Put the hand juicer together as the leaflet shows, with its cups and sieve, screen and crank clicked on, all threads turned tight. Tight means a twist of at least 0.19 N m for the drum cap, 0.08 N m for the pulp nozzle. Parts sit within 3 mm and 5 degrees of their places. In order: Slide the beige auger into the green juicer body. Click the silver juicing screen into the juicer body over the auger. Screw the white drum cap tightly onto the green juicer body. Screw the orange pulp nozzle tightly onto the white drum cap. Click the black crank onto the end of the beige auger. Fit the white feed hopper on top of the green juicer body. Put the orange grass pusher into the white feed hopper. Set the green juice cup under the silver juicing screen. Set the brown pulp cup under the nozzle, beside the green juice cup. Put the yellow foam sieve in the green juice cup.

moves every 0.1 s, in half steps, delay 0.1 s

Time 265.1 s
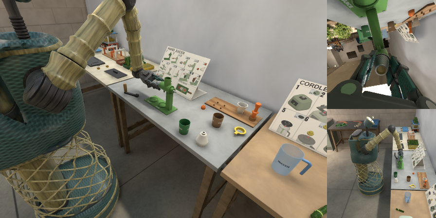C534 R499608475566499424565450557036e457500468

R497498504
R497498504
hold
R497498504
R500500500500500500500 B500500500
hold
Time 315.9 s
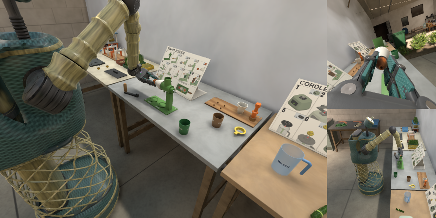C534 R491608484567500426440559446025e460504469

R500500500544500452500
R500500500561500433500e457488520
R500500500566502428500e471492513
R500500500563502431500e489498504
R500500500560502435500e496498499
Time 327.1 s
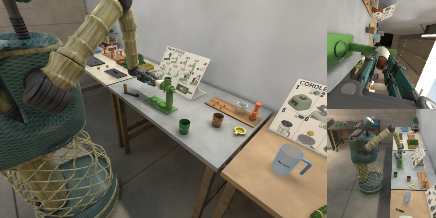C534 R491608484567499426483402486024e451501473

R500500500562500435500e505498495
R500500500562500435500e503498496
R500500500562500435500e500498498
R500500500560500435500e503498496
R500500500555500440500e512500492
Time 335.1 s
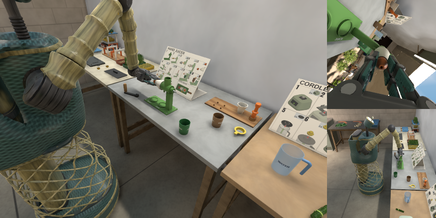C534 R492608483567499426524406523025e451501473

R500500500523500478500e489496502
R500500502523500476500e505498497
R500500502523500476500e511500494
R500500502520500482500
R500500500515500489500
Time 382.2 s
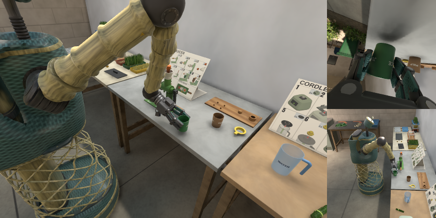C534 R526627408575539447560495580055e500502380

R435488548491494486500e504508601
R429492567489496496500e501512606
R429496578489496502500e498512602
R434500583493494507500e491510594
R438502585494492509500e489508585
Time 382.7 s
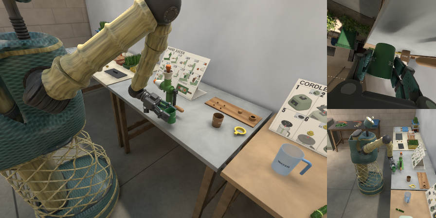C534 R511624421580529448555497583055e500504402

R439500588498488510500e485506576
R443502591500486510500e482504570
R445502591502484509500e461488580
R447504589504480509500e425458601
R447504591506478509500e410450600
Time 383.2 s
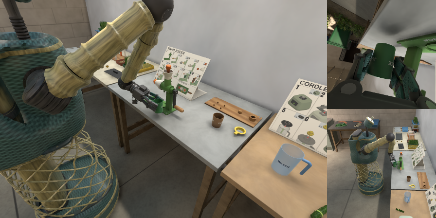C534 R495625444583535457545503589055e494504424

R448502594506478509500e437472571
R456506589506478509500e469494543
R465508583506480509500e484502529
R481508564505484507500e493504517
R498506540503488505500e502504502
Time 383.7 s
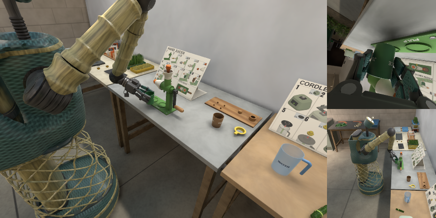C534 R481627471587544477525501597055e478499444

R507504518
R505502505
R500500502500498500500
hold
R502500498
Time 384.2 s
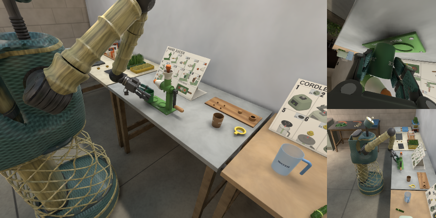C534 R482628474587545481521500598055e479499444

R517502495
R532502494
R543504490
R551506488e525502468
R554506484e528504465
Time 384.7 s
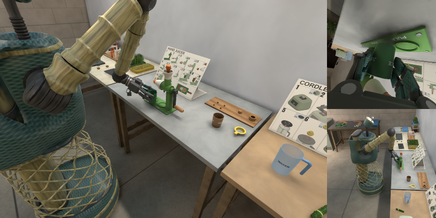C534 R488628473587545481521500598055e481499440

R554506486e520502469
R547508489e517504475
R538510491500500498500e514506482
R524512495e511510494
R509512498
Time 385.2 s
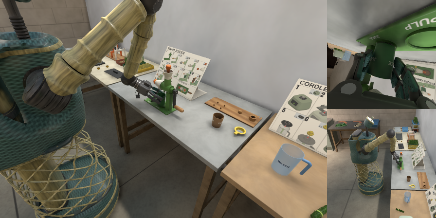C534 R502631470587545481521500598055e487500433

R500508500
hold
hold
hold
hold
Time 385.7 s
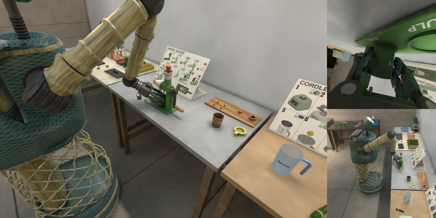C534 R503632469587545481521500598055e488502434

hold
R498502500
hold
hold
hold
R500500500
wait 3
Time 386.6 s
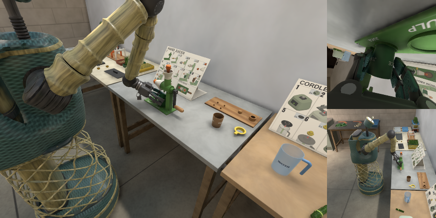C534 R503632469587545481521500598055e487501434

R500500500500500500510
hold
hold
hold
R491498502
R470496506
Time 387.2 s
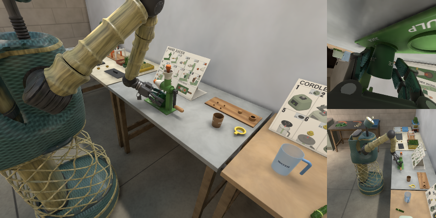C534 R503632469587545481521500598065e487502434

R449492508500500502500
R437486508499502504500e484492517
R435476497496504509500e486484497
R440460472492510521500e493464454
R448446453488514528500e499450414
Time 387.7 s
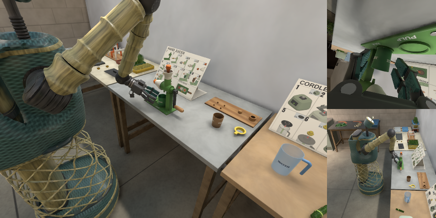C534 R490629470585548479522502597065e484499437

R459442443485514532500e506452391
R474444436487514534506e511460374
R495444425489516533500e516468350
R513448417494516531511e517482334
R534456413496518528500e519498324
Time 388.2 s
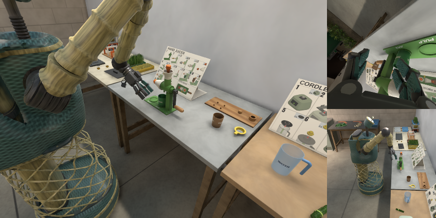C534 R480615454565566464531520593071e486488407

R552462415500516522507e512510327
R562468417502516519500e505520334
R567472420503516515500e501528345
R573478423504514511500e498538359
R576482426504514509500e493542372
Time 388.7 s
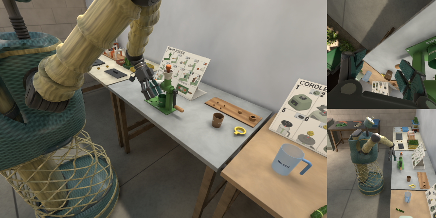C534 R494605432544579456539527588084e489491361

R581484431505514507500e490544386
R584486435505512507500e490546400
R591492443505512505500e494548417
R595496452505512503500e500544439
R601502465506512499500e506538460
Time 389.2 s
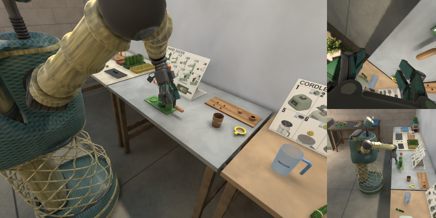C534 R516602414531584457547526584084e487504330

R604506480509512498500e512530482
R607512495509510496500e518524502
R606518511510508492500e525520519
R601526526510506490500e530516533
R597528536511506488500e534514544
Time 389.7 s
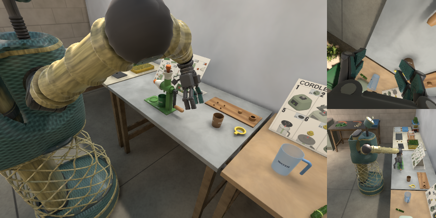C534 R543604410528588461556519581084e491512327

R596530542511504488500e535516548
R591532543513504488500e535518548
R586536540513504488500e534520546
R574538535510502490500e531522541
R554538527507502493500
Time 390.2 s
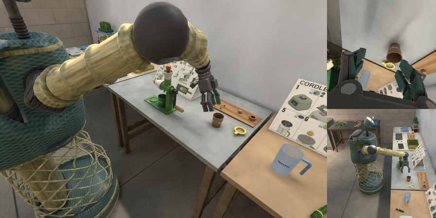C534 R568613421533589468561505579084e500516340

R533532517505500495500
R515518507
R504504503503500496500
hold
hold
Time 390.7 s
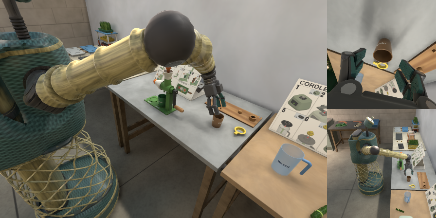C534 R576620425536589471562500578084e504519345

R502520498498500500500
R505540495e513518509
R509552494e515524507
R509554494e515524507
R507550495e513522507
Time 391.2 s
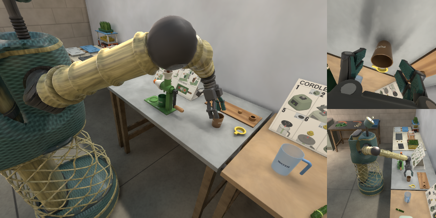C534 R578627424536588471562500578084e506522346

R505540495e511518506
R503522496e505510503
hold
R498498502
R498498502500500500463
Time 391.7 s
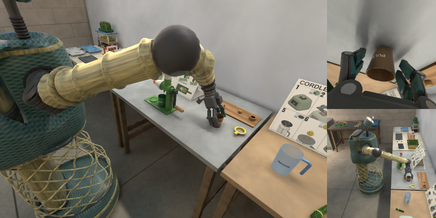C534 R579636423536588471562500578084e508526348

hold
hold
hold
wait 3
R500498502500500500504
hold
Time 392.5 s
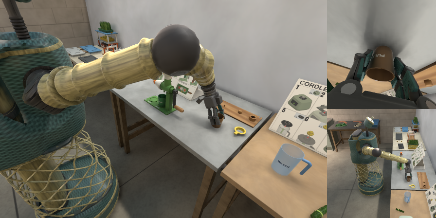C534 R579636423536588471562500578054e508526348

hold
R498500500
hold
hold
hold
R490476498501500496500
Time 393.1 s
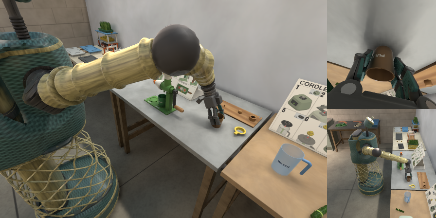C534 R579636423536588471562500578054e508526348

R479452494503502495500
R462434486510506492500e468480445
R447430481513510488500e462486425
R439430478515512487500e455488418
R433428476517512485500e452492415
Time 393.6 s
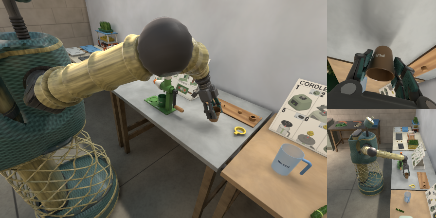C534 R570621419542587476566489575054e502522336

R427426477517512485500e449502410
R424424474517512485500e447512410
R424428474519512486500
R423428478519512486500e453532417
R419426488517508487500e468560424
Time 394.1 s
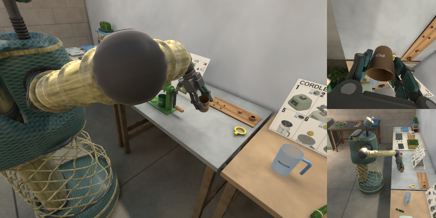C534 R550602413553584487570466563054e488524311

R417426496514506491500e486582438
R420428504510502492500e500574461
R420428514508498491500e505544487
R419432529504494493500e503496507
R420434541499490496500e501452525
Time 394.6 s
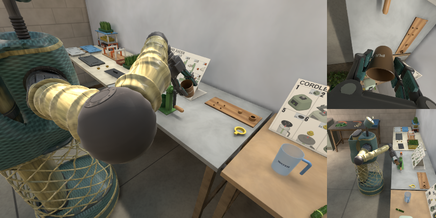C534 R525580415561579496566452558054e484539297

R424436554492486498500e503420546
R426442565488484500500e504404560
R430450574486480499500
R431456580484476501500
R432468584481474504500e499400594
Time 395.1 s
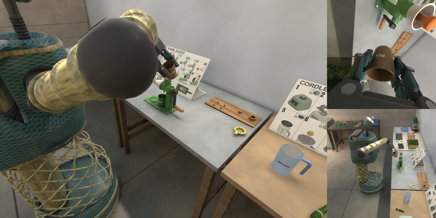C534 R508567429563577497556457571054e484520309

R431482588479474504500e504410601
R431502590478472506500e507422606
R431522588480470506500e509434608
R437544581482470507500e513452607
R442562574482470509500e520470604
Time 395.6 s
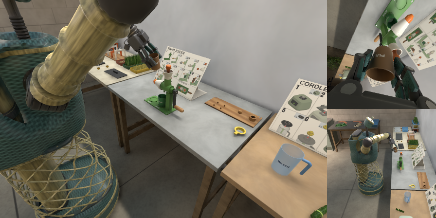C534 R489566452561579498536474589054e484496336

R448578565484472509500e527486601
R453586560488474510500e525490599
R459594553490476508500e517490597
R462598547490478508500e521502596
R465600544490478508500e530518596
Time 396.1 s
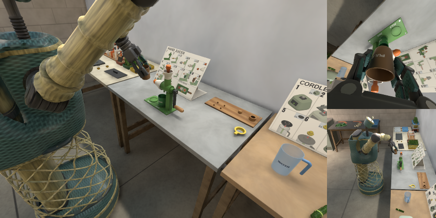C534 R476591468556583501514489598054e490491370

R467600542492480509500e534528597
R469600541492480509500e536536595
R472598539492480509500e532540592
R476594538493480507500e531544588
R480588537494482507500e529548579
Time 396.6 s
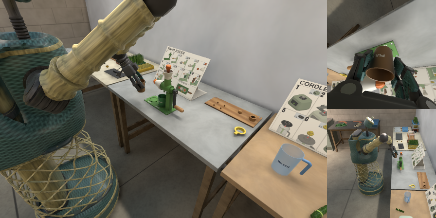C534 R468617478550587504496498600054e498500396

R494572529497486505500e524544554
R506552522497490504500e518534530
R506528509
hold
R498500502500498500500
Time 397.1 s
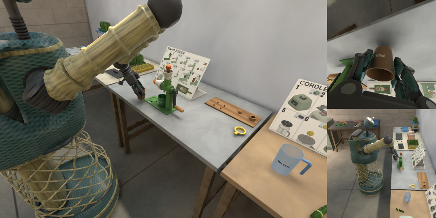C534 R469629483547588505489500599054e502507404

hold
hold
R518502502
R536504503
R548506504e516514471
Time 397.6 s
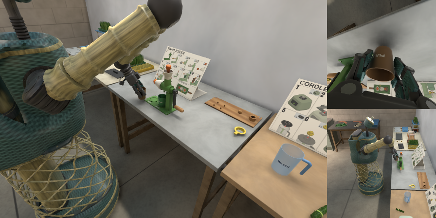C534 R471629483547588506488500599054e502507403

R554506505
R556506505
R554506505500500500500
R548506504e511516474
R540508504
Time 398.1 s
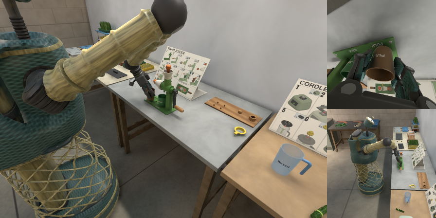C534 R485631485546588505488500599054e505510396

R524512503
R508512502
R498508502
hold
hold
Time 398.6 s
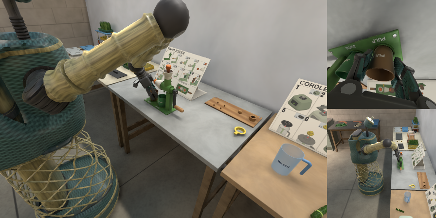C534 R490634485547588505488500599054e507513394

R500502500502500500513
hold
hold
hold
R494498499
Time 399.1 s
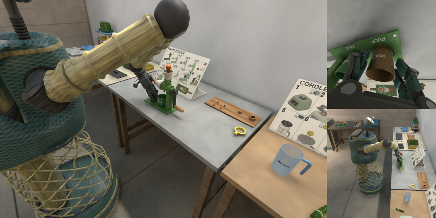C534 R490634485547588506488499599068e507514394

R474494497
R454492495498500502500e494490519
R446484495e490486520
R450474494493498503500e485478513
R465448493486496507500e479466492
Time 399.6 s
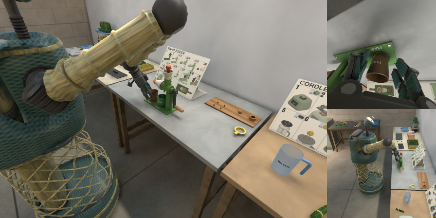C534 R480631484546589505488501599068e506511397

R481424492481494513500e475458471
R494408491476492516500e475458460
R500402490474490517492e477466461
R504398493474490519500e480472465
R506396493474490519487e481476472
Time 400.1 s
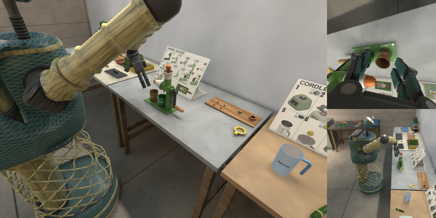C534 R477609481535593490479518596060e500501390

R508394491471492521500e486480477
R511394488473494521491e487484483
R519394486476500520500e487482483
R528398481478508516500e485482483
R542406474482520511500e484482480
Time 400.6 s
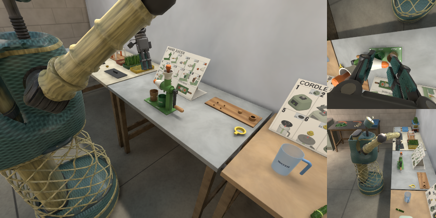C534 R480581478518594470471535589042e496496383

R556416464483534505500e467464479
R570430457487548495500e454450476
R579442453491556486500e460460476
R588458448492564478500e471474474
R593472445495570473500e478482475
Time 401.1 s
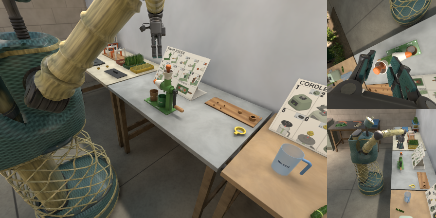C534 R497562468505589455508544589042e488487377

R593484445497574467500e482484478
R592492447497574463500e483484484
R592502449498574461500e484486489
R592508449498572461500e487490493
R590512447498572459500e491492494
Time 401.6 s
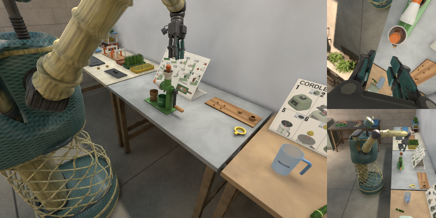C534 R522559454500588452574532559042e483483371

R590514447500572459500
R590518447502572460500
R592522447502572458500e498500502
R593526445502572458500e504504499
R591530445504570460500e509508498
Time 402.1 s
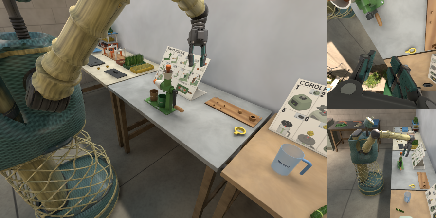C534 R546564440500588453600498497042e482482370

R589536444508566463500
R587540444509562465500
R585544444511558467500e517520485
R580552445515554468500e522526474
R575562444518546473500
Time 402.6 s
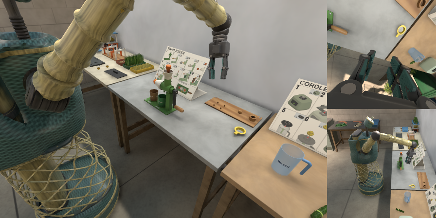C534 R569575425502591459576472441042e485486369

R568566446521536478500
R559576451526526483500
R552582453527516485500e523550425
R544590454529506487500e522558413
R537594457531496490500e517562407
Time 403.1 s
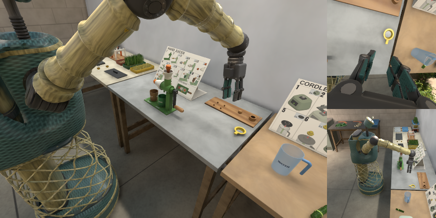C534 R585595412509597479553478418042e492496356

R533594460531492490500e515566407
R530590461529492489500e512572411
R526588464526494491500e512574421
R522584470524494493500
R517570477518496493500
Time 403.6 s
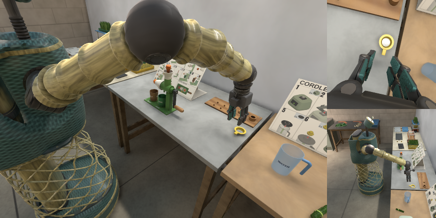C534 R593620403516599505557495418042e496514334

R511554484511498494500
R506528493507498497500
hold
hold
R498500500
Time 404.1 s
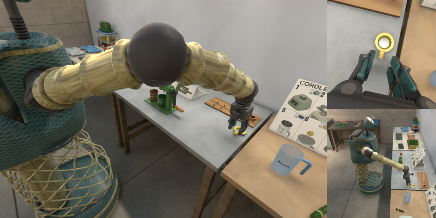C534 R596630400518597514559500419042e498523327

hold
hold
hold
hold
R497514504
R497528505500498500500
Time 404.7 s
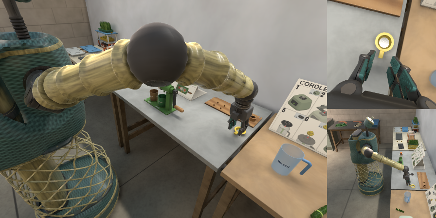C534 R596630400518597514559500419042e498523327

R499538506e511516504
R499538504e511518504
R498536502e511516506
R500528502e507510506
R500514502e504504503
